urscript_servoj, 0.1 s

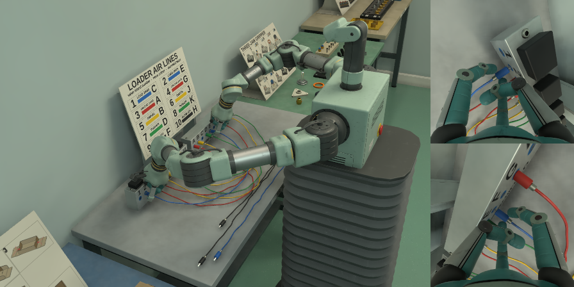R joints 91 30 -111 87 -129 68 48, 635 -168 53, 39 1 -92, -92 -2 -39, 29, tips 0 29 102, 17 10 146, -17 10 148. L joints 86 46 -103 85 -127 67 29, 635 315 53, 38 1 -92, 92 1 38, 29, tips 0 -28 102, 17 -9 146, -17 -9 147. Torso joints 395. Base. Camera -312 1406 1160, 43 -72 -54, -87 -49 -5
servoj([1.5797, 0.5187, -1.9363, 1.5220, -2.2598, 1.1863, 0.8299]) # right
rq_move(202) # right
set_thumb([0.000, 0.029, 0.102]) # right
set_index([0.017, 0.010, 0.146]) # right
set_middle([-0.017, 0.010, 0.148]) # right
servoj([1.4932, 0.8035, -1.7897, 1.4809, -2.2252, 1.1767, 0.5064]) # left
rq_move(204) # left
set_thumb([0.000, -0.028, 0.102]) # left
set_index([0.017, -0.009, 0.146]) # left
set_middle([-0.017, -0.009, 0.147]) # left
set_torso([0.395])
set_base([0.000, 0.000, 0.0000])

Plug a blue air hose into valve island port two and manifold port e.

servoj([1.5879, 0.5255, -1.9410, 1.5515, -2.2599, 1.2133, 0.8496]) # right
set_thumb([0.000, 0.028, 0.102]) # right
servoj([1.4998, 0.8217, -1.7947, 1.5157, -2.2161, 1.1907, 0.4939]) # left
set_base([0.000, 0.000, 0.0002])
